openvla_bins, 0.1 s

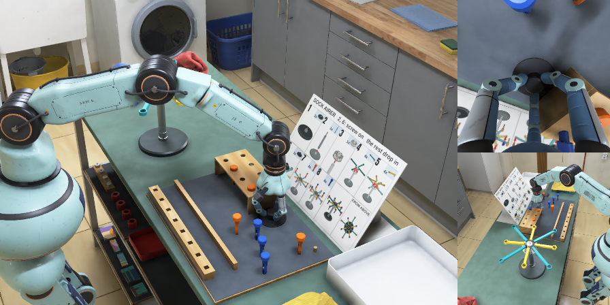R 126 171 1744, 0 82 57, -47 -50 73, 27, tips 0 -20 146, 19 11 146, -18 12 146. Base. Camera 1158, 0 -83 -56

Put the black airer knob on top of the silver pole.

128 125 125 128 128 128 22 128 128 128 128 128 128 128 128 128 128 128 128
